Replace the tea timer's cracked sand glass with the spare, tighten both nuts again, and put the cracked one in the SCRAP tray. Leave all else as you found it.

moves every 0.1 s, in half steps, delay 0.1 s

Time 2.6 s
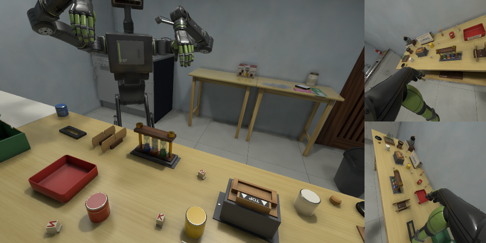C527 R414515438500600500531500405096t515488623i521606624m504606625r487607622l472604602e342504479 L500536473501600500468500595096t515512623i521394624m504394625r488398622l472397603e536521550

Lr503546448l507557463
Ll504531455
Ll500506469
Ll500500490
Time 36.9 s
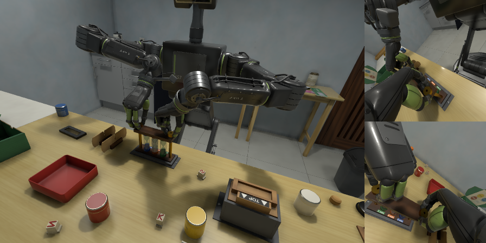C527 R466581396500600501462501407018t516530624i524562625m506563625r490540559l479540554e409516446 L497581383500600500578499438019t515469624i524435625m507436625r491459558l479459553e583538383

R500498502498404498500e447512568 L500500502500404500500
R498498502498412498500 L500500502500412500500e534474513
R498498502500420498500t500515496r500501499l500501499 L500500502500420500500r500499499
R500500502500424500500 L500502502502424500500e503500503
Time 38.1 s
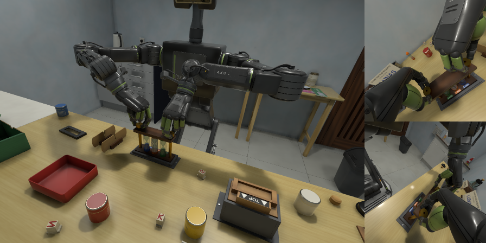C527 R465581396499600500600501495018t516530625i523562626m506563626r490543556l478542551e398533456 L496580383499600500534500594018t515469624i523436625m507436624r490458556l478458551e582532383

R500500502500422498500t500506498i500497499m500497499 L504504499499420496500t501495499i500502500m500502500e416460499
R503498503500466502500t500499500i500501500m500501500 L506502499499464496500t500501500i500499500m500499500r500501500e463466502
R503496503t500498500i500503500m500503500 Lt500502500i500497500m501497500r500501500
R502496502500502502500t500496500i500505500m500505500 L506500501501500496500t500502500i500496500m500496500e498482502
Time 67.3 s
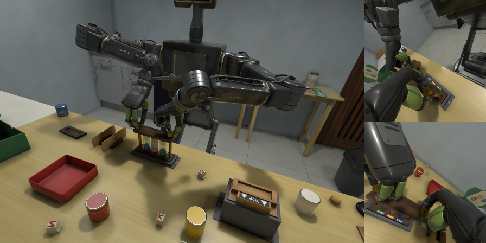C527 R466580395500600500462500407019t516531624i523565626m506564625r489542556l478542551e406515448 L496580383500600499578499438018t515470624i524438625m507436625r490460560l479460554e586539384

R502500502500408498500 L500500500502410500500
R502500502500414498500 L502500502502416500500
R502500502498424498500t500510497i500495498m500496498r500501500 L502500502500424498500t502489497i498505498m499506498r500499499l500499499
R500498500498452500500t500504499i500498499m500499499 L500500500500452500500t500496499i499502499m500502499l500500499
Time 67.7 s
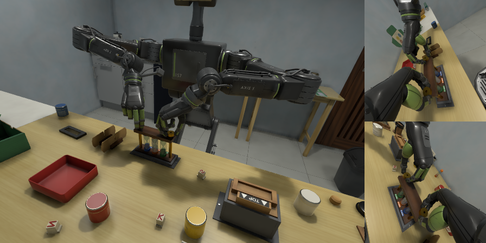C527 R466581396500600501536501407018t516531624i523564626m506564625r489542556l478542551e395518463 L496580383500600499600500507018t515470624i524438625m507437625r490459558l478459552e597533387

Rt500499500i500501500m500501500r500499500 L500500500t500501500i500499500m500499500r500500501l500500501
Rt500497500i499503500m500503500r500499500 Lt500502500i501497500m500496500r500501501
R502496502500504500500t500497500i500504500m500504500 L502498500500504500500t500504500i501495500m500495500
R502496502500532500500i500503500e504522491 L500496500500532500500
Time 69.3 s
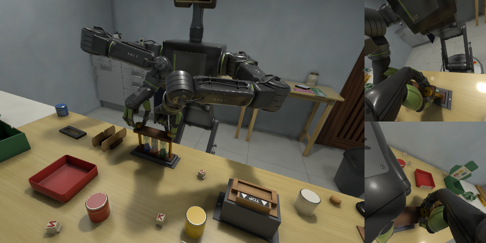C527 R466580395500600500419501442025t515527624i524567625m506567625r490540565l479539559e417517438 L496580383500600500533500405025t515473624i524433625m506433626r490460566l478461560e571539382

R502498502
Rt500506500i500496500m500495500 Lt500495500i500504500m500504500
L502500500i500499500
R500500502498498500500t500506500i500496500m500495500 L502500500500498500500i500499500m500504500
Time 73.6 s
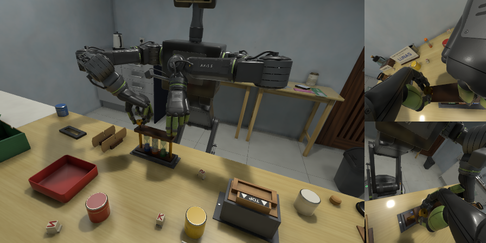C527 R466578396500600500595500531017t515530625i524562625m506563625r490542556l478542551e405536447 L497578383500600500497500600017t514468623i524435625m505438624r490457556l478458551e568523382

L502498502
R502492502 L503492503
R501474506 L505474505e505468505
R500466510500506500500i498490497m500489495r500501499l500500499 L509466508500506500500e510456508
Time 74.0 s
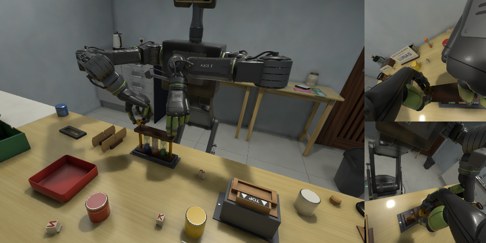C527 R466578396500600500595500531017t515530625i524562625m506563625r490542556l478542551e405536447 L497578383500600500497500600017t515468624i524434625m506438625r490457556l478458551e568523382

R499474516500518500500 L510474510500518500500e523470507
R500488518500530500500 L512486511500528500500e536492504
R500494520500534500500 L516494512500534500500e546500504
R500496520500534500500 L517496514502536502500
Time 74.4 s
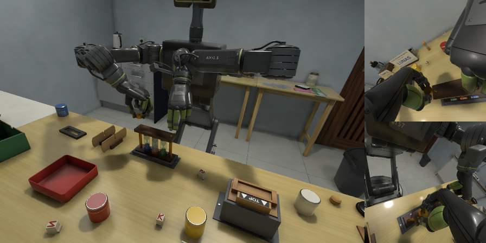C527 R465573398500600500598500519017t515530625i524562625m506563625r490543555l478542551e401534451 L499573385501600499509501600017t515468624i524434625m506438625r490457556l478458551e573517383

R499496522500536500500 L517498516502536502500
R497498524500536500500 L519498516500536500500e548520506
R497498524500536500500 L519498516500536500500
R499498524500534500500 L517498516502534502500
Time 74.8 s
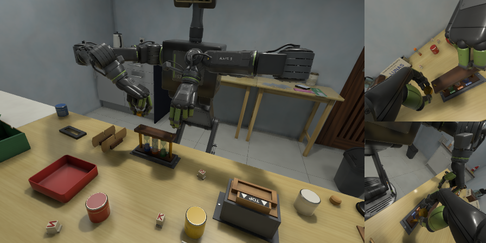C527 R465572403500600500600500492017t515530625i524562625m506563625r490543555l478542550e395533460 L502572388500600499536500593017t515468624i524434625m506438625r490457556l478458551e584519385

R499500524500534500500 L517498514502534502500
R497500524500536500500e483486539 L519500514500536500500
R497500522500536500500 L517500514500536500500
R498500520500534500500 L516500514500534502500
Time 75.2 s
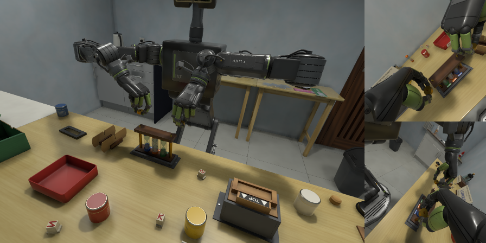C527 R464573408500600500594500467017t515530625i524562625m506563625r490543555l478542550e391531468 L506573390500600500559500581017t515468624i524434625m506438625r490457556l478458551e595522388

R498502520500534500500 L514502513502534502500
R500504518500536500500 L514504513502536500500
R501506516500536500500 L514504511500536500500t502481494m500505499
R499506516500536500500 L512506509500534502500e533504519
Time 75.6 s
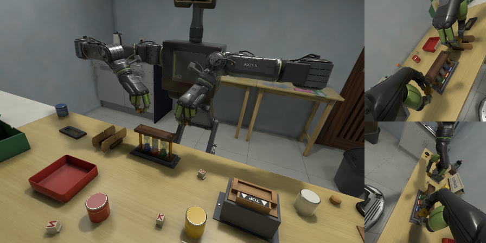C527 R464574412501600500582500443017t515530625i524562625m506563625r490543555l478542550e389529475 L509574393500600500578500562017t515468624i524434625m506438625r490457556l478458551e604525391

R499508516500534500500 L510508510500534502500
R498522518500534502500 L512520511500534502500
R498554520500530502500 L516554514500530500500
R498584520500526500500 L518584512500524500500
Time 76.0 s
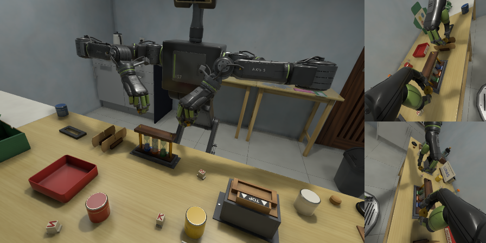C527 R463577415500600500565500424017t515530625i524562625m506563625r490543555l478542550e387529480 L512577395500600499592500540017t515468624i524434625m506437626r490457556l478458551e611527395

R499596512500522500500e500542502 L510596508500522500500e511528504
R501596506500518500500e503544495 L503596505500518500500e500538498
R502586502500510500500e504542493 L500584500500510500500
R500570500 L502570502
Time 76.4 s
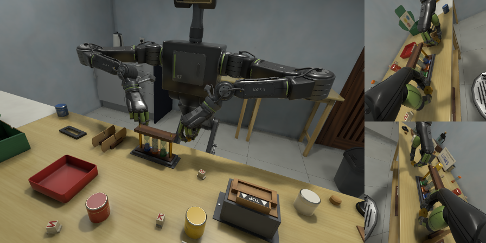C527 R463599418500600500550500413017t515530625i524562625m506563625r490543555l478542550e388541480 L514599396500600500597500523017t515468624i524434625m506437626r490457556l478458551e612538396

R500548500 L502548502
R502526502 L502528502
R502510502
R500502502
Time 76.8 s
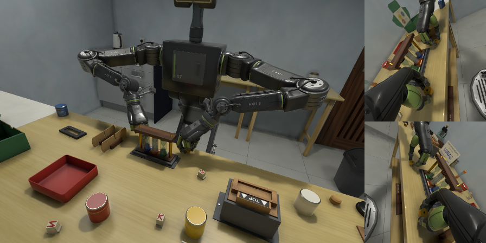C527 R463608417500600500550500413017t515530625i524562625m506563625r490543555l478542550e388544479 L514608396500600500597500523017t515468624i524434625m506437626r490457556l478458551e612541396

hold
hold
hold
R500500500 L500502500
R500502500 L500504502
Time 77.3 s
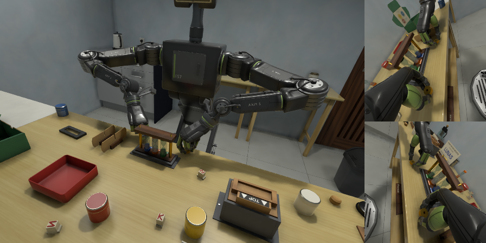C527 R463609417500600500550500413017t515530625i524562625m506563625r490543555l478542550e388545479 L514609396500600500597500523017t515468624i524434625m506437626r490457556l478458551e612542396

R502504502 L502504502
R502504502t502520493i497489496 L502504502
R500504502 L502504500
R500504502 L500504500
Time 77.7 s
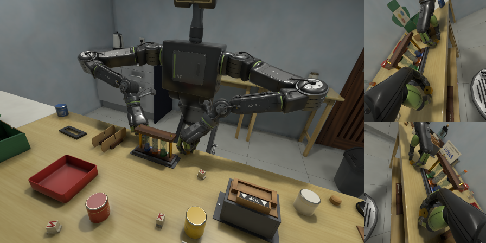C527 R463610417500600500550500413017t515530624i524562625m506563625r490543555l478542550e388545479 L514610396500600500597500523017t515468624i524434625m506437626r490457556l478458551e612542396

R502496502 L500498502
hold
R500496500
hold
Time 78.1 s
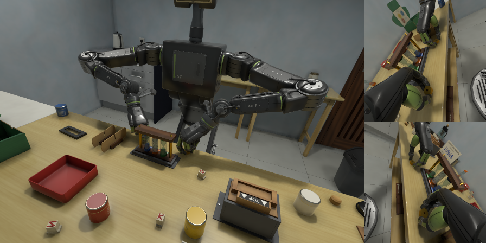C527 R463610417500600500550500413017t515530625i523562625m506562625r490543555l478542550e388546479 L514610396500600500597500523017t514468624i524434625m506437625r490457556l478458551e612542396

hold
hold
L502498500
R500500502
R502502502
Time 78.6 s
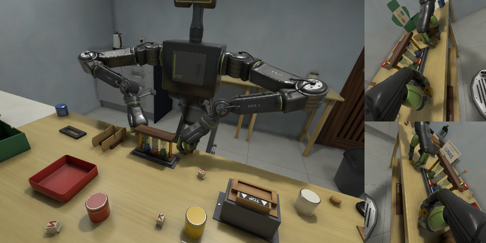C527 R463610417500600500550500413017t515530625i523562625m506562625r490543555l478542550e388546479 L514610396500600500597500523017t514468624i524434625m506437625r490457556l478458551e612542396

R502504502
R502504500
R500498502
hold
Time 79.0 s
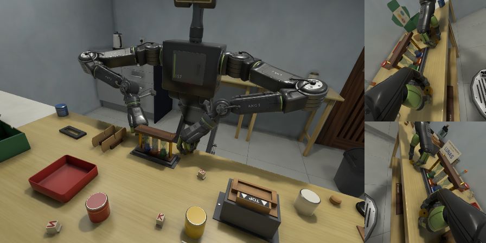C527 R463611417500600500550500413017t515529624i523562625m506562624r490543555l478542550e388546479 L514610396500600500597500523017t514468624i524434625m506437625r490457556l478458551e612542396

hold
hold
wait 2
R502498500500502500500t501513496i499494498m500494497 Lt502489497i499508498m500504499
Rt500502500i500499500m500499500 Lt500498500i500501500m500501500
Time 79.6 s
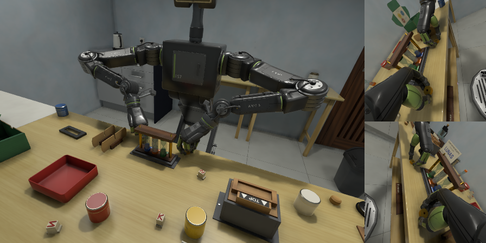C527 R463611417500600500550500413017t515529624i523562625m506562624r490543555l478542550e388546479 L514610396500600500597500523017t514468624i524434625m506437625r490457556l478458551e612542396

Rt500498500i500502500m500502500 Lt500502500i500498500m500498500
R500496502t500497500i500504500m500504500 L500494502t500503500i500496500m500496500
R500480502t500494500i500507500m500507500r500499502l500499501 L500476502t500506500i500494500m500492500r500501501l500501501
R499456504t500499500i500502500m500502500 L500456502500498500500t500502500i500499500m500497500r500502503
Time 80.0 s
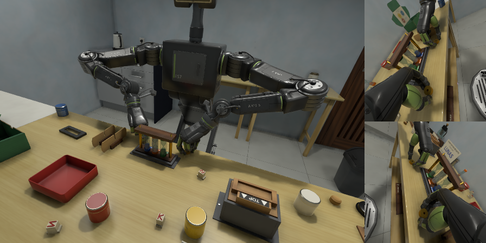C527 R463610417500600500549500413023t515527625i523564625m506564625r490543555l478542550e388546479 L514610396500600500597500523022t514471624i524432625m506435626r490457556l478458551e612542396

R493430505498502500500t500496499i500505500m500505500r500498506l501498505 L502440502500490500500t500511500i500491500m500490500r500503503l501503503
R484412507500508500500r500499504l501500504 L502430502500478500500t501516500i500487500m500486500r500501505l501501505
R474402509500512500500t500498500l501499503 L499432504500470500500i500489500l501501504
R469402510500514500500r500500502l500500502 L499438504500466498500r500501503
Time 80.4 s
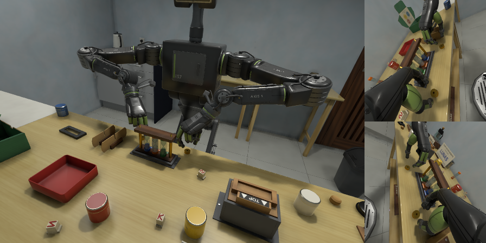C527 R461597418500600500547500412033t515523624i523570625m506571625r490541561l478540555e387539482 L514598396500600500595500531044t515482624i524422626m506423626r490460560l479461554e613538396

R469412510500512500500i501501500 L500440502500462498500r500500502l500500502
R474424509502512500500r500500502l500500502e496460530 L498442500500462498500r500500502l500500502e479470485
R480444508502508500500m500500501r500500502 L494448499498462498500r500500502e468470479
R489464506500506500500l500500502 L484454499498462498500r500500502l500500502e451470471
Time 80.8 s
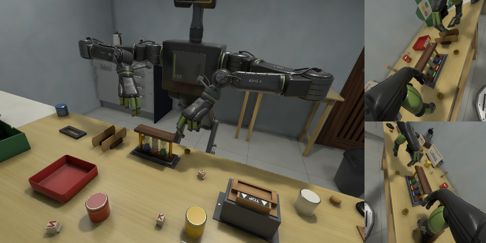C527 R455578420500600500538500407035t515522624i524572625m506572625r490541563l478540557e385530490 L514585396500600500583500556058t515489624i524417626m506417626r490460564l478461558e610533394

R496482501r500500502 L463462492500462500500r500500502e428472464
L440472485500462498500
R500498500r500500502l501500501 L416482480498462498500
L403492477498462500500
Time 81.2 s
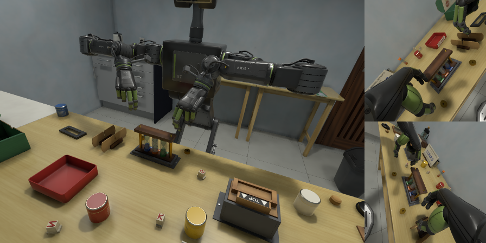C527 R453573420500600500535500406035t515522625i524572625m506572626r490541565l478540559e385528492 L506577394500600500564500577058t515490624i524417626m506417626r490460566l478461559e595527387

L404500480498464500500
L416508482498468500500e385498492
L443522488498480500500e425504498
L469536493500490502500
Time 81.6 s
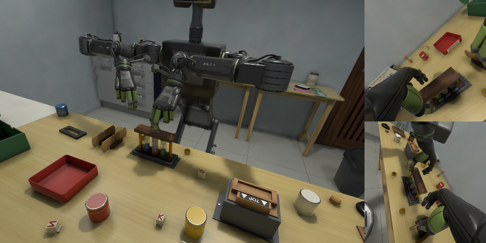C527 R453573420500600500535500406035t515522625i524572625m506572626r490541566l479540559e385528492 L485577390501600500541499591058t515490624i524417626m506417626r490460566l478461559e567526382

L492538498500496502500
L502532500
L502518500
hold
